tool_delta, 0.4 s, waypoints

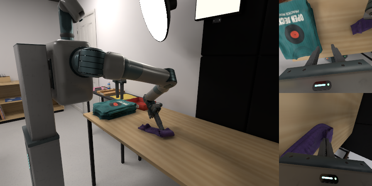R 153 475 984, 32 64 -70, 26 -77 -58, 2. L -157 314 1223, 0 100 0, 65 0 -76, 51. Base. Camera 512, 0 22 97, 100 0 0

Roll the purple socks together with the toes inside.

R500501498503500499518 L500500500500500500500 B500500500
